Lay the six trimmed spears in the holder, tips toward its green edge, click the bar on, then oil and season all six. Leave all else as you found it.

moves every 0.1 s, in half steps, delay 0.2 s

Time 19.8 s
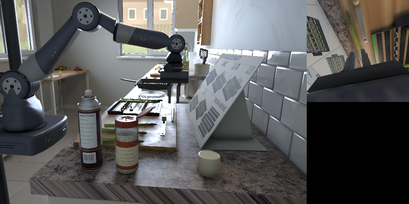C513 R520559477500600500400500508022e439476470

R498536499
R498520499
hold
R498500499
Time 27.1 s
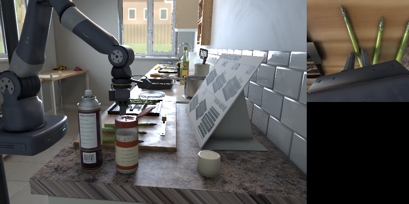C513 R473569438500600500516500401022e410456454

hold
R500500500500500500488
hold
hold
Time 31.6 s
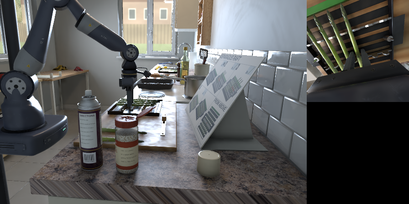C513 R473567497500600500491500400021e409455477

R497456482
R493454458500502500500
R490464428
R487484398
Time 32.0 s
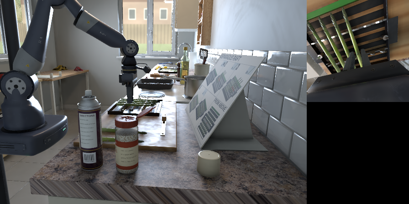C513 R473561496500600500491500400021e406454475

R486498381500502500500
R484502376
R484502376
R485500378499502502500
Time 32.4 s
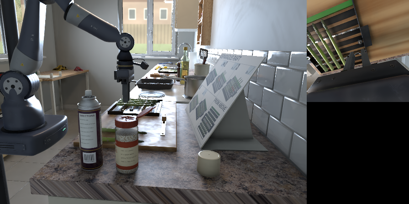C513 R471556476500600500489500401021e400451468

R484500376
R484502376497502501500
R484502387
R487500406
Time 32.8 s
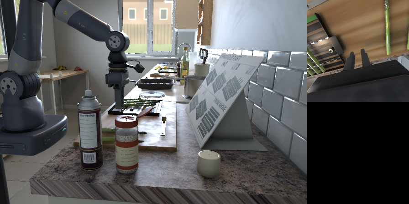C513 R468557449500600501488501401021e399450460

R490500428
R495500450
R498500473500502500500
R497500489
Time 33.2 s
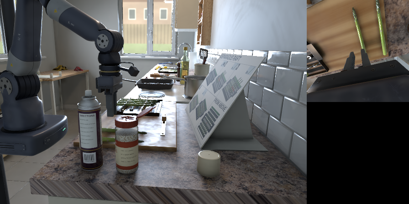C513 R465557428500600500487500401021e399451453

hold
hold
hold
hold
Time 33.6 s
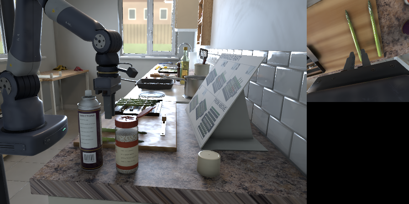C513 R465557424500600501487501401021e400452452

hold
R501500503
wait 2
R498498499
hold
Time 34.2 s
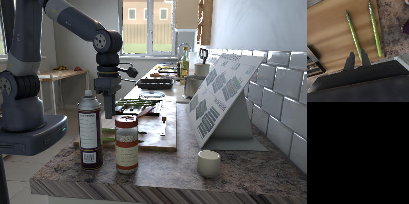C513 R465557425500600500487500401021e400452452

R500502500
R501520498
R501538498
R498548499500502500500
R498546499
R498534499
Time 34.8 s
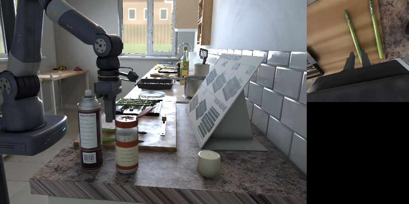C513 R465561424500600500487500401021e402453451

R500520500
R499510502
hold
hold
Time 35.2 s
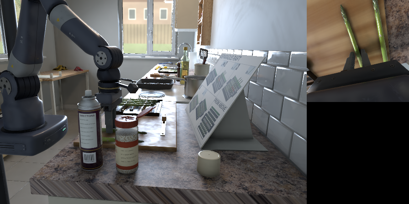C513 R465569424500600500486500401021e407455449

R498498499500500500488
hold
hold
hold
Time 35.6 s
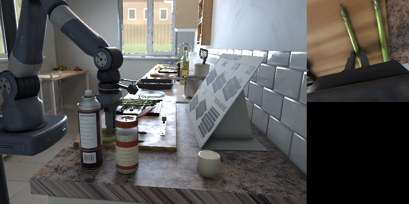C513 R465570424500600500486500401013e407455449

R498496499
R498476499500500500497
R500452504
R502440524
R505444550500498500500
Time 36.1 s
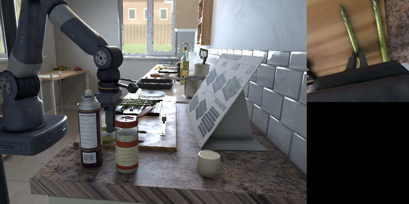C513 R465568424500600500486500401011e406454450

R511466586
R514488616500498500500
R515498633
R514500635500498500500
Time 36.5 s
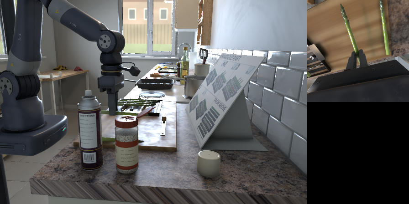C513 R467557435500600500487500401011e399451456

R514502635503496499500
R515502633
R513500620
R512500603500498500500
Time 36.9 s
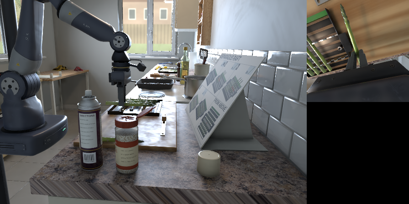C513 R470557465500600499489499401011e399450465

R508500571
R505500545
R502500520503500499500
R500500504
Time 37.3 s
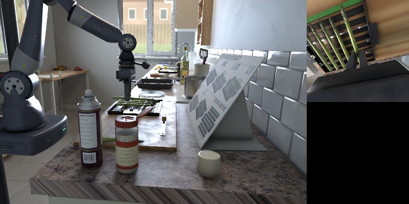C513 R472557487500600499490499401011e403452472

hold
hold
hold
hold
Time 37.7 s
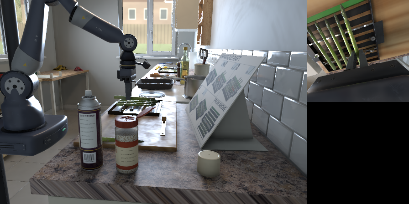C513 R472557490500600500490500401011e403452473

R498498496
hold
R499500497
hold
hold
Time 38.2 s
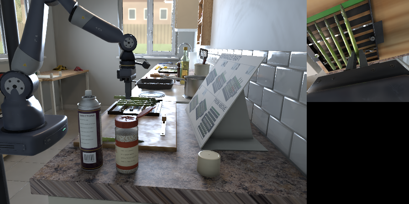C513 R472557490500600500490500401011e403452472

R498520499
R498542499
R500546500
R500536500
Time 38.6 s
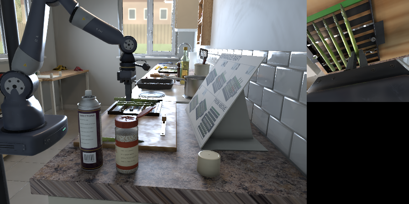C513 R472560489500600500490500401011e404452473

R498520499
hold
R499500497
hold
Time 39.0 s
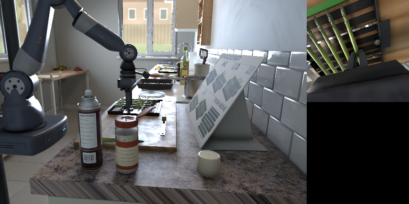C513 R472567490500600500490500401011e408454474

R498500499500498500511
R498500499
hold
hold
R498494499
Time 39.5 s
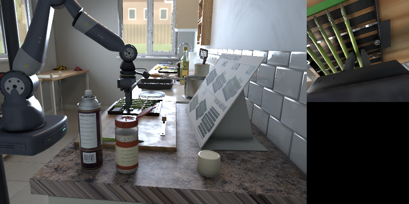C513 R472567490500600500491500400022e408454474

R499474497
R497454489
R493452461
R490462428
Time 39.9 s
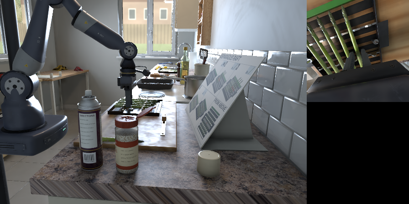C513 R472563489500600500491500400022e407454473

R486480396
R482494372
R482500365500498500500
R482500365
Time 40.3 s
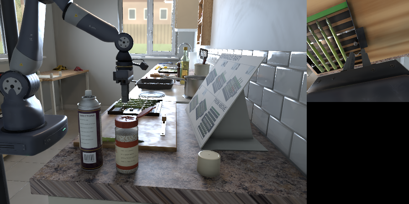C513 R470557471500600500491500400022e401451468

R482502365497498501500
R481502362
R481502362497498501500
R482500367
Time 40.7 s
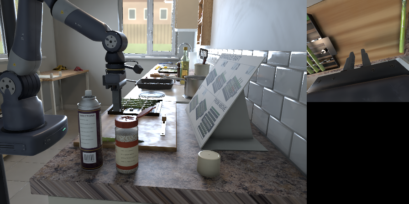C513 R467557442500600501492501400022e398450459

R486500381
R487502398499498502500
R490500428
R493500454
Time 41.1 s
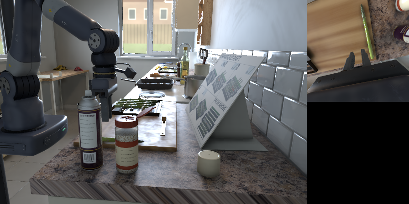C513 R464557415500600501493501400022e400452449

R496500479
R499500495498500499500
hold
hold
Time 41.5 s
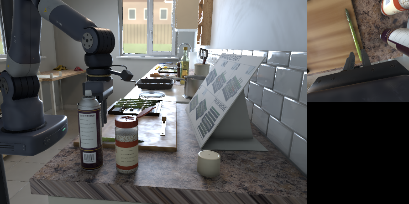C513 R462557406500600500494500400022e402454445

hold
hold
R501500503
hold
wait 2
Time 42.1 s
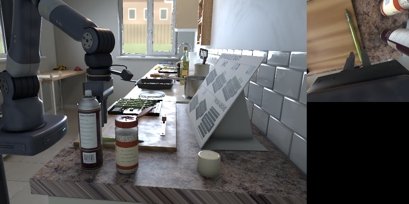C513 R463557406500600500494500400022e402454445

R503518499
R507538500500502500500
R504548500
R502548501
R500536500
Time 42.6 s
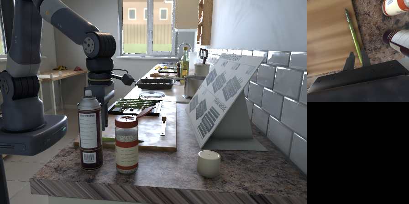C513 R464561406500600500493500400022e404455444

R500520500
R498510499
hold
hold
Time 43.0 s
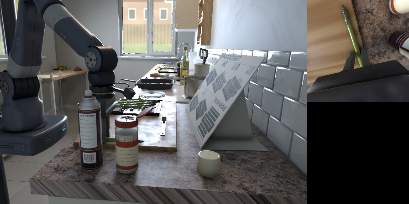C513 R464569406500600500493500400022e408457441

R497500501500500500487
hold
hold
hold
hold
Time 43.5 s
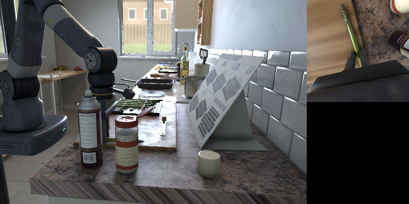C513 R464570406500600500493500400013e408457441

R500500500500500500497
R500488500
R498466499
R501446510
R503438530
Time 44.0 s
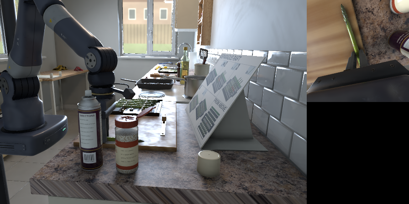C513 R464569406500600500493500400011e408457441

R506450562
R509476597500502500500
R512496619
R513500629
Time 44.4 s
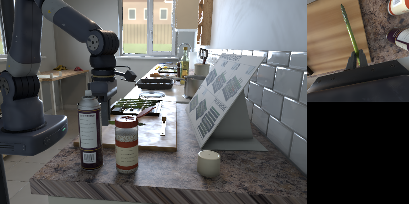C513 R465557413500600500493500400011e402453448

R515500629
R514500628
R514500630501502498500
R514500630
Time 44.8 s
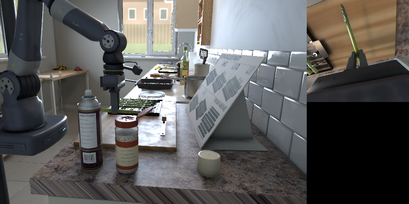C513 R467557441500600499492499400011e399451458

R512500622503502499500
R511500605
R509500581
R506500555
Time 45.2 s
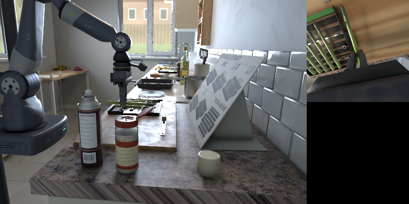C513 R470557469500600499491499400011e400451466

R503500530
hold
hold
hold
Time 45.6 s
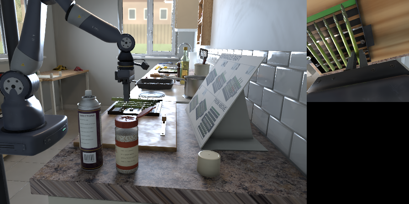C513 R471557482500600499490499400011e402451470

hold
hold
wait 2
R499520497
R498540499
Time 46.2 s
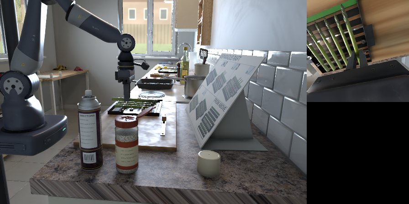C513 R472557482500600500490500400011e402451470

R498542499
R498534499
R498520499
hold
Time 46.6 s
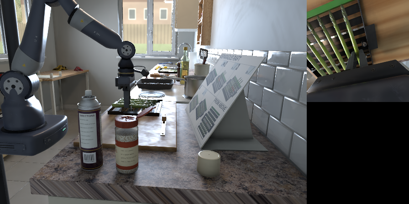C513 R472565482500600500490500400011e406453470

hold
hold
R499498497500500500510
hold
hold
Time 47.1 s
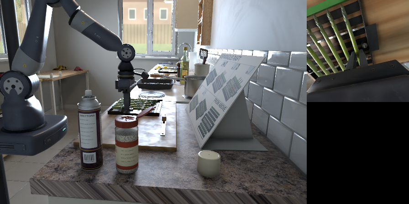C513 R471566482500600500490500400011e407454471

hold
R500486500
R501464498
R512454484500500500512
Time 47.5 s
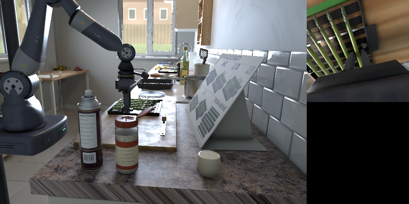C513 R472566482500600500490500400021e407454471

R535456462
R560470440
R578488421
R590498410
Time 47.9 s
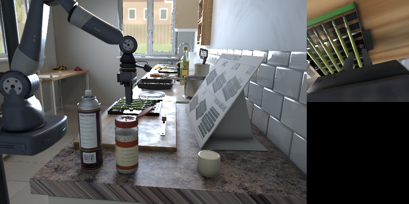C513 R475558478500600500490500400032e405453469

R594502407500498500500
R588502413
R576502422
R558500439
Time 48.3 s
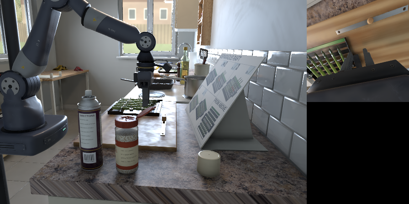C513 R495556460500600500491500400033e419460462

R538500460
R521498480
R507498492
hold
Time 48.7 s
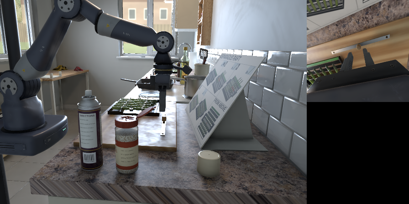C513 R508557447499600501491501400033e430468457

hold
hold
hold
hold
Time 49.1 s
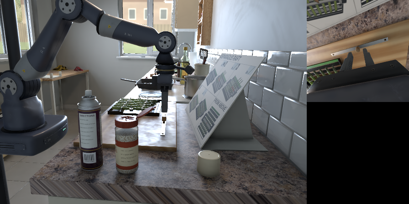C513 R509557446500600500491500400033e431469456

R497498501
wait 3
R497516501
R497536501
R497546501
R497542501
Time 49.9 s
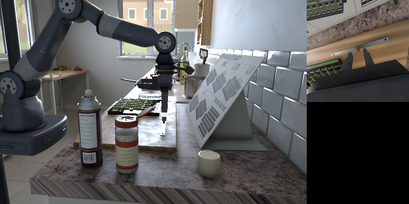C513 R509558446500600500491500400033e431469456

R497530501
R498520499
hold
R498500499
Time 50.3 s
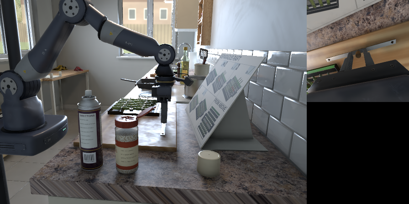C513 R509567446500600500491500400033e434471456

R497498501500500500476
hold
R498498499
hold
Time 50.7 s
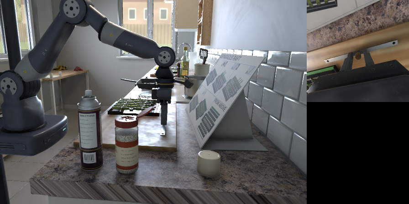C513 R509569446500600500491500400031e434472456

hold
hold
R498498499498500499494
R498498499498500499504
R498498499500500500500
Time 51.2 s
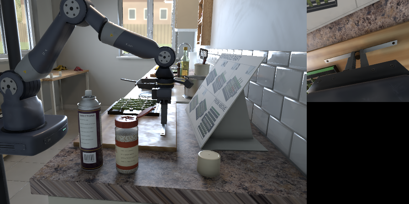C513 R509569446500600500491500400015e434472456

hold
hold
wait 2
R497474501
R496450502
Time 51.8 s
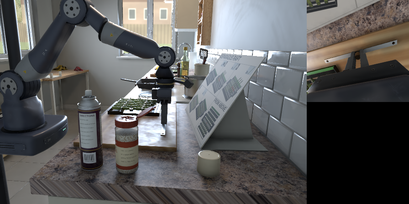C513 R509569446500600500492500400015e434472456

R487436518
R477440538
R459460571
R445486598
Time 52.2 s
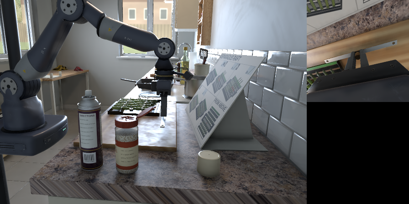C513 R508560448500600500492500400015e431468457

R439498612
R435500615
R436500613
R439500612503502499500
